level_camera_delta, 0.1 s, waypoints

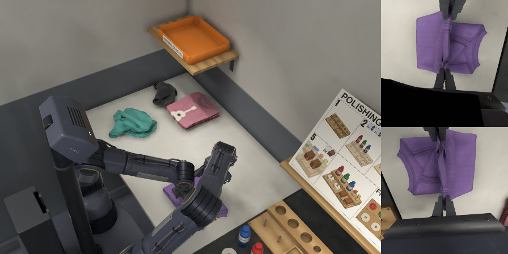R 127 1301 976, -9 98 19, -55 -21 81, 7. L 17 1302 903, 3 96 27, 54 21 -82, 4. Base. Camera 1404, 2 72 70, 100 -3 0

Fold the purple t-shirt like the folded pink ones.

R513519478508500507499 L514520478508500506499 B500500500
